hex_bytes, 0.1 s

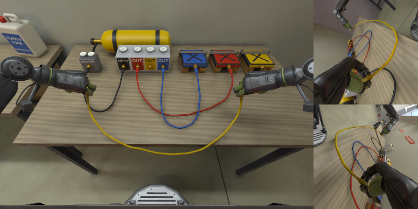R 348 441 390, 0 89 46, -100 1 -1, 11, tips 16 32 124, 24 59 126, 7 58 126, -10 43 56, -22 41 51. L -286 440 395, 1 89 46, -100 1 0, 12, tips 15 -31 124, 24 -58 125, 6 -57 125, -10 -43 56, -22 -42 51. Base. Head 0 53. Camera 1418, 0 80 60, 100 0 0

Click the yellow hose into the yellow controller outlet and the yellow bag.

8068127EF8087FC7FCFFF80080080080080080080080080080080080080080080080B8117F98097F87FBFFF8008008008008008008008008008008008008008008008507A2800800800
